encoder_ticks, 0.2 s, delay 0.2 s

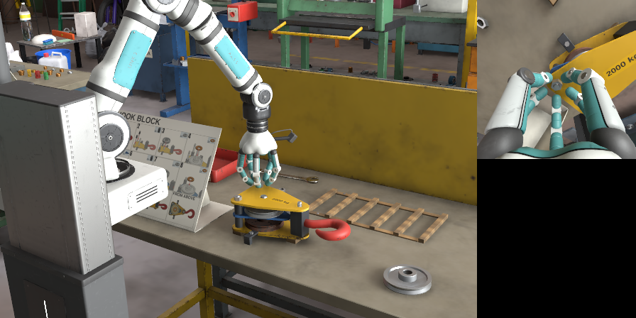R joints 20 24 119 0 37 169, 486 -155 121, 0 0 -100, -99 15 0, 33, tips 0 -25 147, 24 -8 146, 15 20 146, -15 20 147, -24 -8 147. Torso joints 697. Base. Camera -907 -1144 833, 74 57 -35, 59 -80 -4
2275,2316,3406,2044,2470,3968,33,0,-25,147,24,-8,146,15,20,146,-15,20,147,-24,-8,147,697,0,0,2048

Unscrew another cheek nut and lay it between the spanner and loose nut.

2274,2326,3404,2042,2463,3969,33,0,-24,147,24,-8,146,14,20,146,-14,20,147,-23,-8,147,697,0,0,2048
